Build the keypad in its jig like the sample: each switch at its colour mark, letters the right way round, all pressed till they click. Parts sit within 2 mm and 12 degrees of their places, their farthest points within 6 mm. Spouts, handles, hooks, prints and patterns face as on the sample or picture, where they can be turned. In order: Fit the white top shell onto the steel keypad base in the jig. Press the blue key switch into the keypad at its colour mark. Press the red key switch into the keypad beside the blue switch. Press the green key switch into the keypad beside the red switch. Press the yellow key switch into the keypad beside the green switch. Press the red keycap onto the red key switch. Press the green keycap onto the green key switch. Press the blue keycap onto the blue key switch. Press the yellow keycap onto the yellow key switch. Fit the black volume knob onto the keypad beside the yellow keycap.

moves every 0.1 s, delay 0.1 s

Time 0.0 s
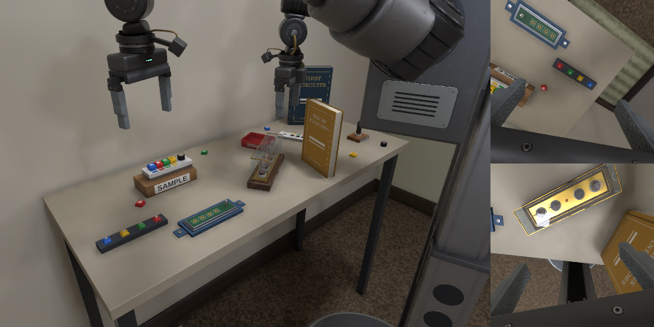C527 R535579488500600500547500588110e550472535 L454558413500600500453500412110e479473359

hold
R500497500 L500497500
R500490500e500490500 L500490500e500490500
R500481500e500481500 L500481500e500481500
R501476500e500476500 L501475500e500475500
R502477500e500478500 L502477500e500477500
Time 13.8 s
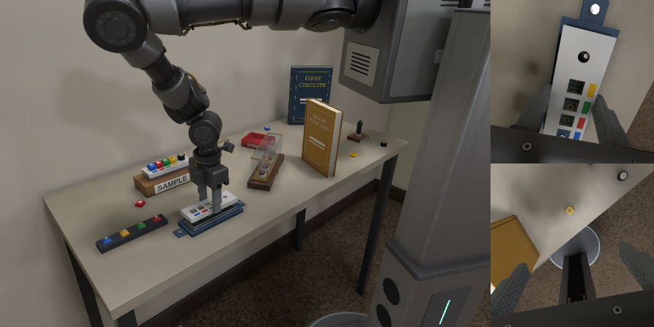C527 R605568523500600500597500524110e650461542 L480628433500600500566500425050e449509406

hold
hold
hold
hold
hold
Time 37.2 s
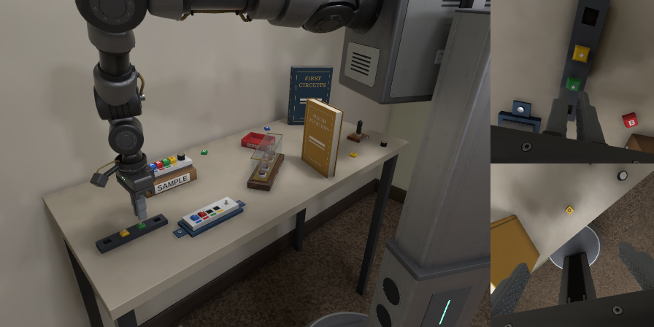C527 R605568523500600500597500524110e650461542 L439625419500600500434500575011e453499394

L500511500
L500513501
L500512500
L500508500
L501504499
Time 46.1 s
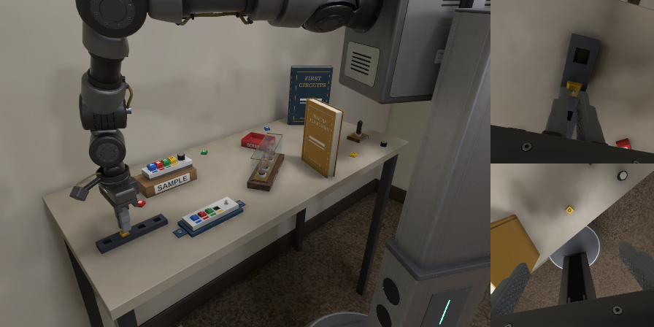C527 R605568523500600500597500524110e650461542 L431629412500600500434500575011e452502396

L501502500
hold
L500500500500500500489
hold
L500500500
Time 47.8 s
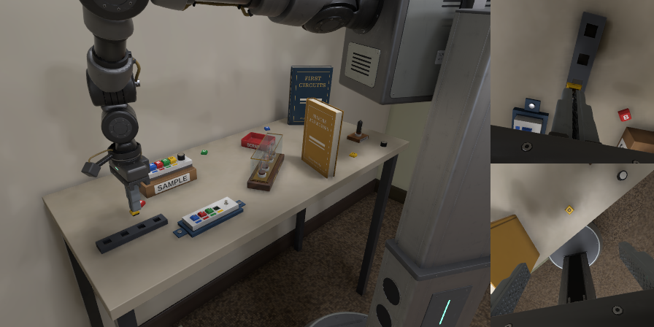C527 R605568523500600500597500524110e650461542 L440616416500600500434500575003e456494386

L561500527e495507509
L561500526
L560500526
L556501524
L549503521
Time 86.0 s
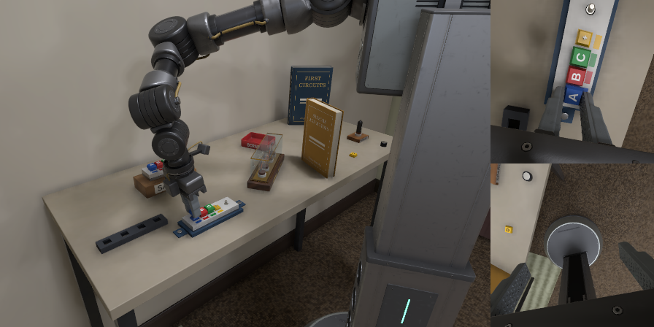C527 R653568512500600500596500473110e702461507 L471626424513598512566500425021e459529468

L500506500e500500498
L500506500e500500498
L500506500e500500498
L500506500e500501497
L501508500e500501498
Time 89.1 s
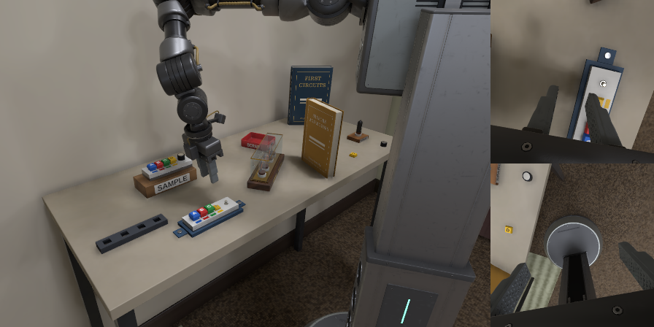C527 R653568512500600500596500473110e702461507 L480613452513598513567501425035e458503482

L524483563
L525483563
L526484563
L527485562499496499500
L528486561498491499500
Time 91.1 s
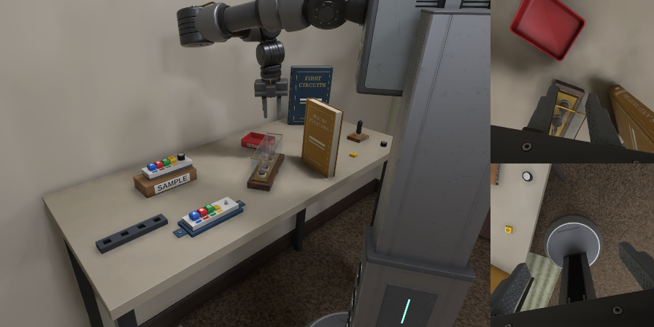C527 R653568512500600500596500473110e702461507 L528599533507600507599494490035e468523503

L518501515498490500500e517498527
L522501516498489501500e521499531
L536504524498483501500e533500543
L550506530497476501500e549501554
L561509530497472501500e560502557
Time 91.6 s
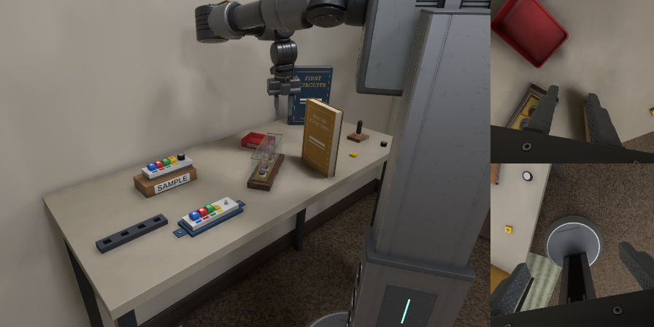C527 R653568512500600500596500473110e702461507 L537600541506600505599494509035e478522519

L564512524497471502500e565498553
L564515512497472502500e568493547
L563517501498472502500e570488541
L561520487498474501500e572487534
L560522478499478501500e573491527
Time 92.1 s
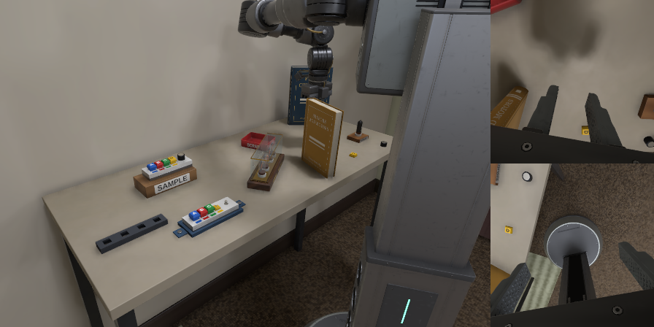C527 R653568512500600499596500473110e702461507 L571608550501600501582499558035e510521544

L556524470499485501500e571501518
L551525465499492501500e564512510
L545525463
L538524466
L529522473
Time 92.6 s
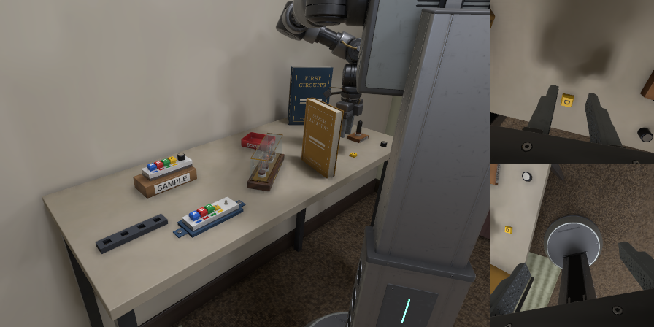C527 R653568512500600499596500473110e702461507 L597620536499600500570501572035e543522553

L520521481
L510517490
L504513496
hold
L500502499
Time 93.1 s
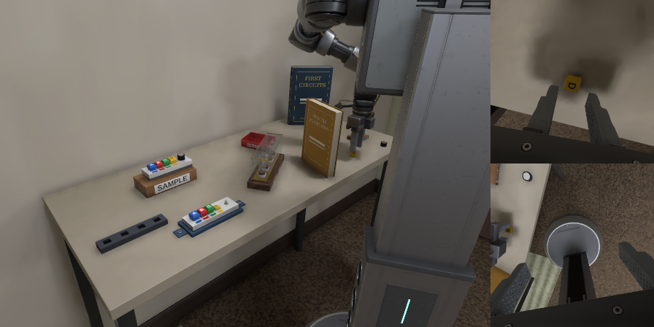C527 R653568512500600500596500473110e702461507 L604628529499600500570501572035e554532551

hold
hold
L500501500
L499507501500499500500
L498514501
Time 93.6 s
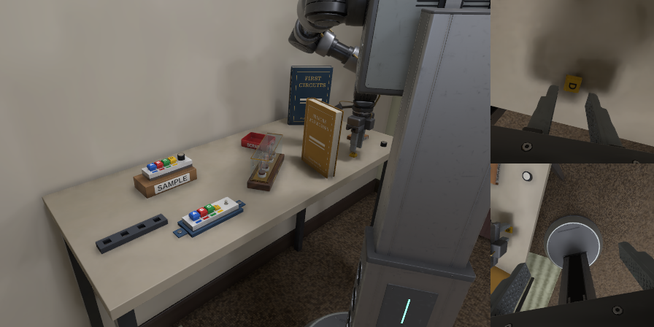C527 R653568512500600500596500473110e702461507 L604629529500600500570501572035e554532551

L498517501
L499516500
L500511500
L500506500
hold
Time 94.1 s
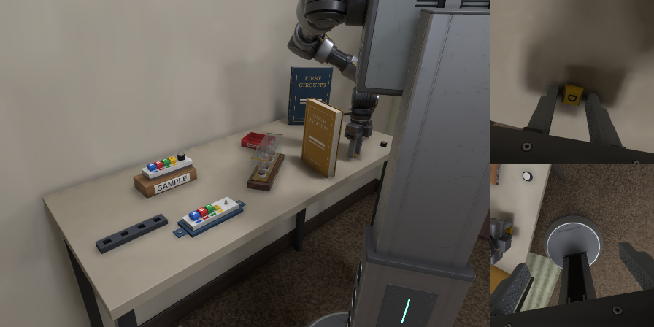C527 R653568512500600500596500473110e702461507 L603636529499600499569501572035e554537549

hold
hold
L500500500500500500465
hold
hold
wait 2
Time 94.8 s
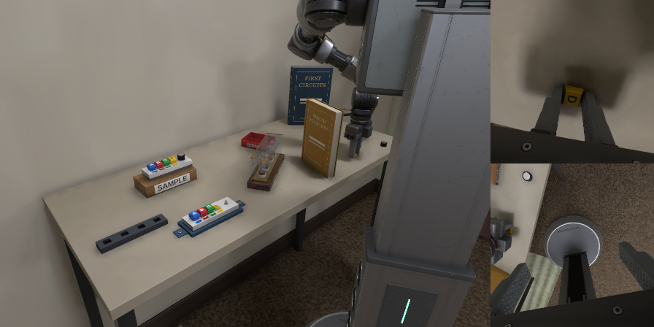C527 R653568512500600500596500473110e702461507 L603636529499600499569501572021e554537549

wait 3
L499495500
L498489501
L493484505
L486482510
L475483520
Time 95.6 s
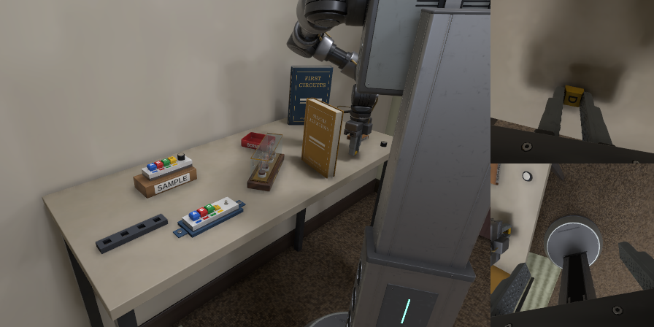C527 R653568512500600500596500473110e702461507 L602633530499600500569501572021e552535550

L464485528e459478505
L453486535e448477502
L446487536e442476498
L440489534
L439490531
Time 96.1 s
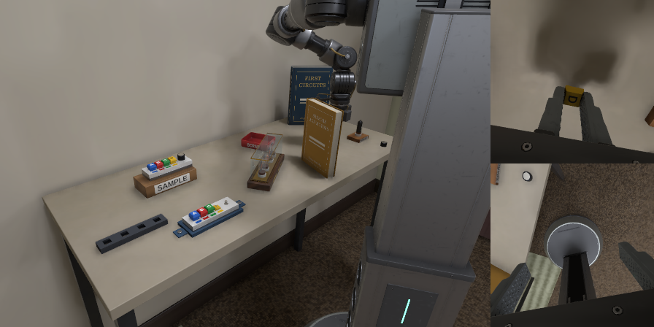C527 R653568512500600500596500473110e702461507 L584625543500600499569501572021e532525551

L436491523501499500500
L434491516
L432493504e442485473
L431494496
L433494485
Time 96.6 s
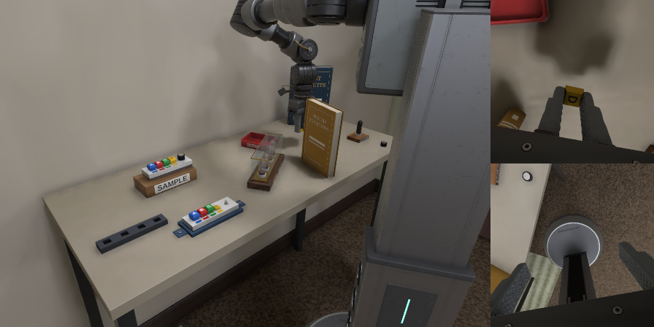C527 R653568512500600500596500473110e702461507 L552621553500600500569500573021e502517541

L435495477
L438496469
L440498463500498500500
L445499457500492500500
L449501453500485500500
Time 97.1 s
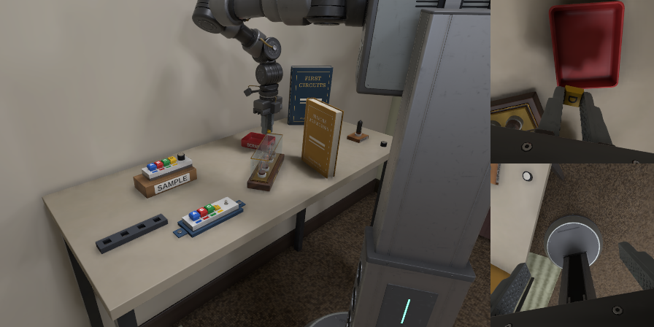C527 R653568512500600500596500473110e702461507 L520618541500600500568500573021e476513518

L455502448499477500500
L461504443499471500500
L469505438499467500500
L476506436500466500500
L483506433500465500500
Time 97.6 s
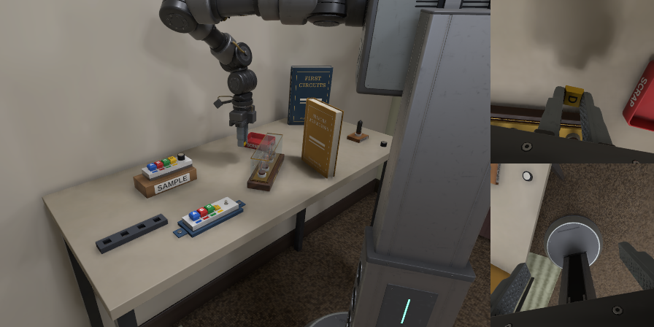C527 R653568512500600499596500473110e702461507 L499620514500600500534500594021e460509489

L487505432500466500500
Re500499500 L489503431500466500500e495478472
L490501431500466500500e498476484
L489498430499465500500e500477497
L489496432500466500500e502489506
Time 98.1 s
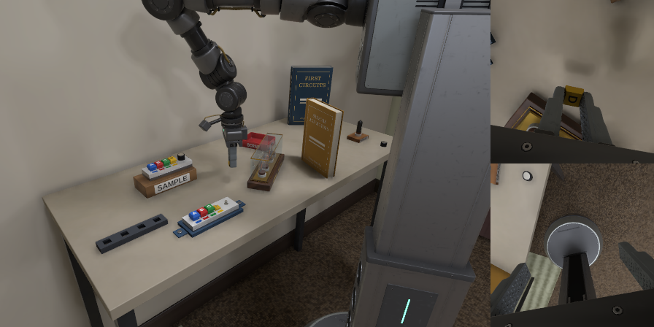C527 R653568512500600500596500473110e702461507 L493622481500600500476500597021e457500473

L487495433500470500500e503502516
L487495436500476500500e503519521
L487496442500485500500e503532518
L488499450501492500500e503543513
L491506463e503544506
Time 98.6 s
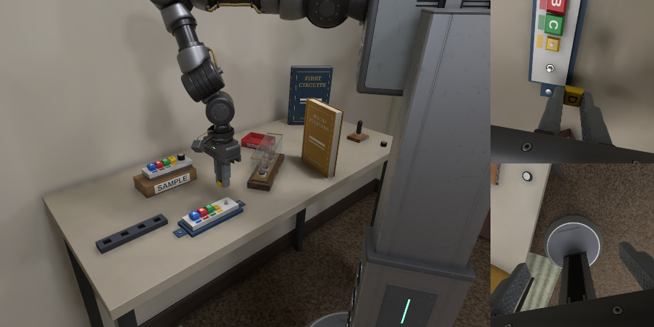C527 R653568512500600500596500473110e702461507 L487620448500600498436501576021e458503479

L495511475e503537498
L498513486
L499512494
hold
hold
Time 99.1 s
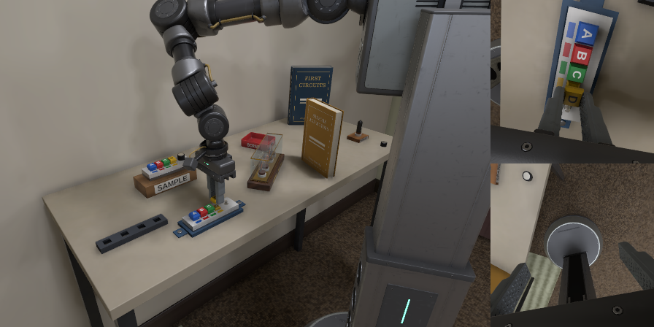C527 R653568512500600500596500473110e702461507 L485625436501600500434501575021e459518480

L500500501
hold
hold
L500502499
L500505499
L500506499
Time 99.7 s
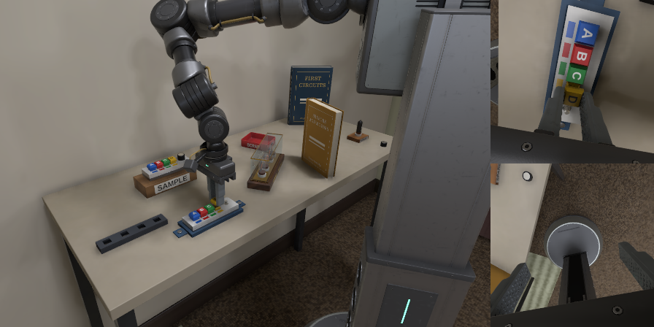C527 R653568512500600500596500473110e702461507 L485625436500600500434501575021e459519480

L500506499e500503497
L500506500e500502497
L500507499e500503497
L501507500e500503498
L500507500
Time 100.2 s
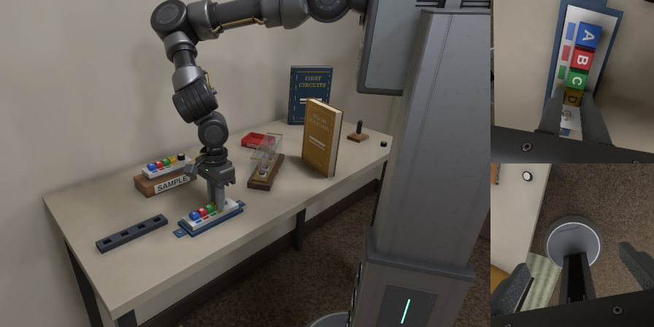C527 R653568512500600500596500473110e702461507 L484628436500600500434501575021e459521479

L500508500
hold
hold
L500504500
L500500500500500499511
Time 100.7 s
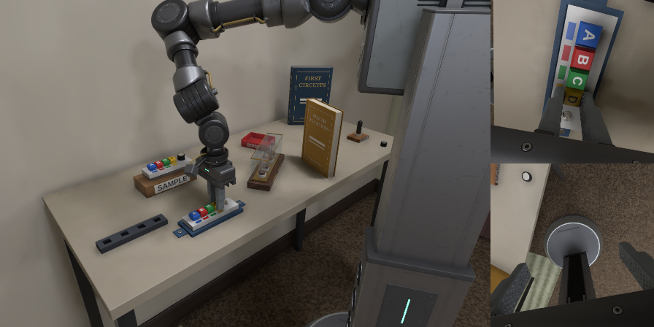C527 R653568512500600500596500473110e702461507 L484628436500600499434500575021e459520478

hold
hold
L501499500
hold
hold
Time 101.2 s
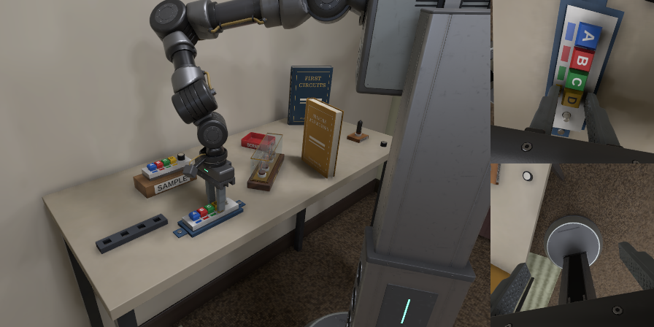C527 R653568512500600500596500473110e702461507 L484629436501600499434501575032e459520478

hold
hold
L500495500
L500490501500500500506
L501483505
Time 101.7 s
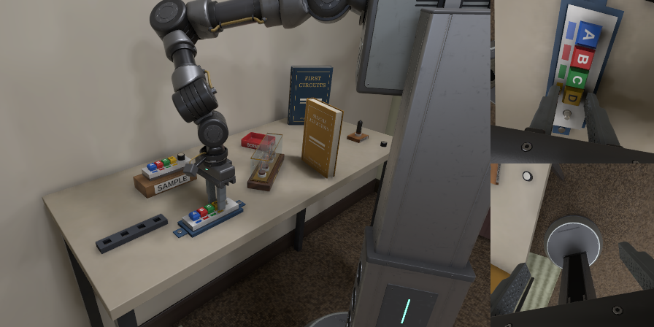C527 R653568512500600500596500473110e702461507 L485627436501600499434501575032e459520478

L502480512
L503483524
L504489536
L506497550
L508503560
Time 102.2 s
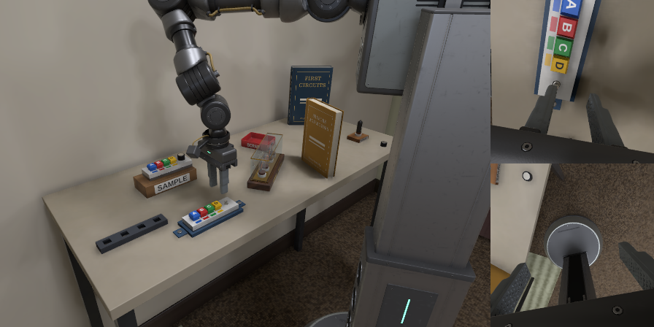C527 R653568512500600500596500473110e702461507 L485620445501600500434501575038e458507481

L509507567
L509506568
L509504568
L510501568
L512498567
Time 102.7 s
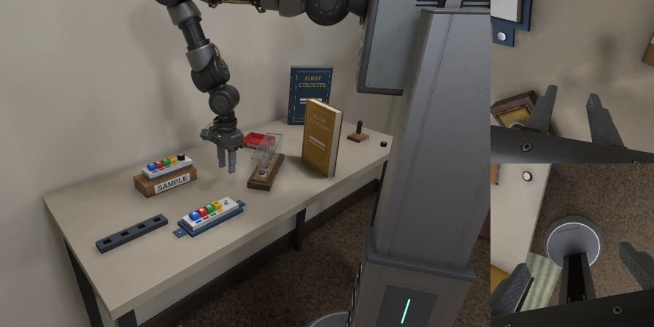C527 R653568512500600500596500473110e702461507 L490622480501600500434501575038e459496483

L514494567
L515488566
L517483564
L521478562
L525476559
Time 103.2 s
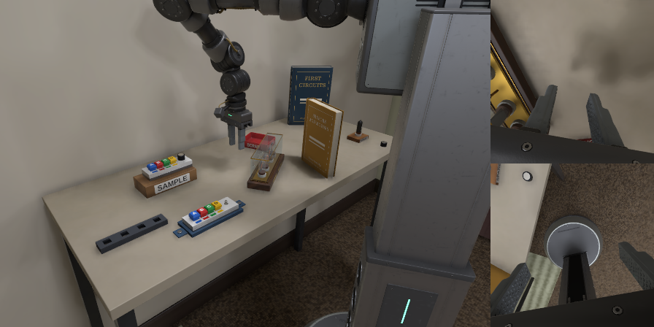C527 R653568512500600500596500473110e702461507 L497617513501600500434501575038e460502488

L531474555
L535474550500500501500
L536478539
L533483528e521522534
L532487522e522511535
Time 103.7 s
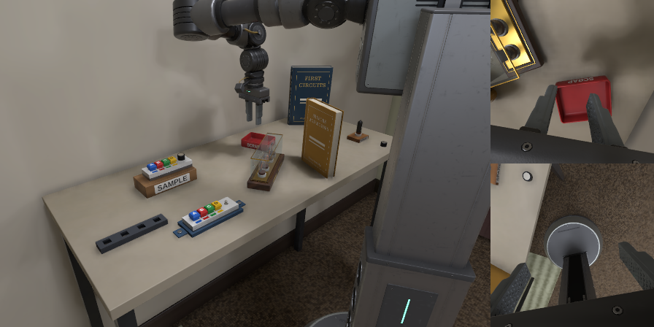C527 R653568512500600500596500473110e702461507 L512605537501600500434501575038e466518500

L537488520e525500540
L545489518e529493544
L552490516e535489548
L559492514e543490550
L566495511e551487552
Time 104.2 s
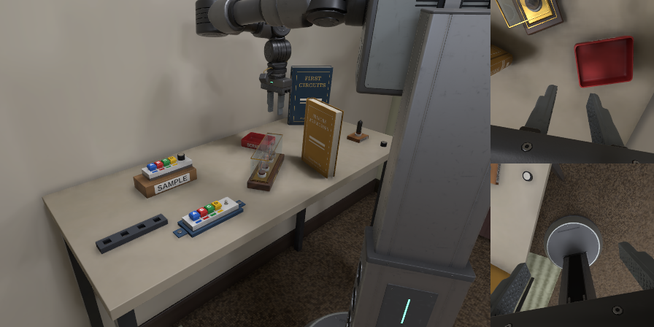C527 R653568512500600500596500473110e702461507 L533600547500600500434500575038e478518520

L570498508e560483552
L570500505e566479548
L570502501e571474543
L569504500e572479535
L569506499e571492527
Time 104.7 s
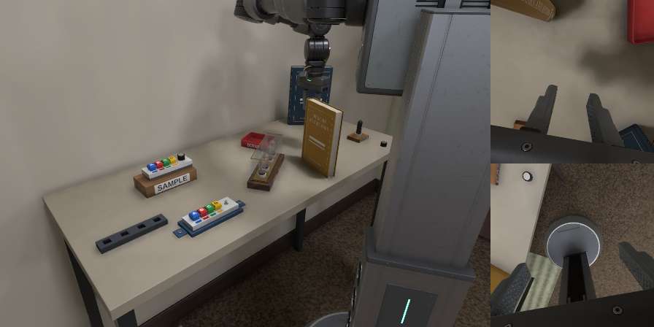C527 R653568512500600500596500473110e702461507 L567600550500600500434500575038e508509545

L569508498500500500500
L569511496
L568512497
L568515497
L568516498e566512498
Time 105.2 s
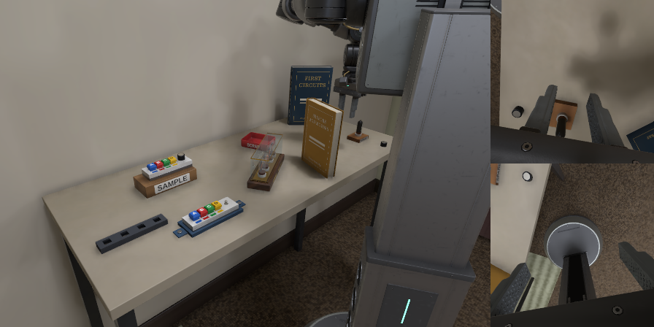C527 R653568512500600500596500473110e702461507 L600605550499600500434500575038e543511555

L567521500
L563524502
L557529504
L548531506
L536531506
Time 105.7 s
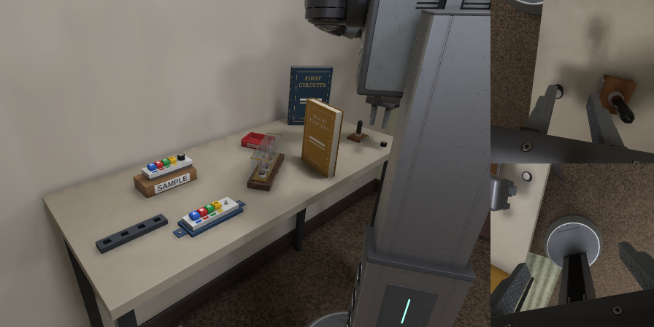C527 R653568512500600500596500473110e702461506 L631616551499600499434500575038e575519551

L523528506
L511522504
L503514502
L500507500
hold
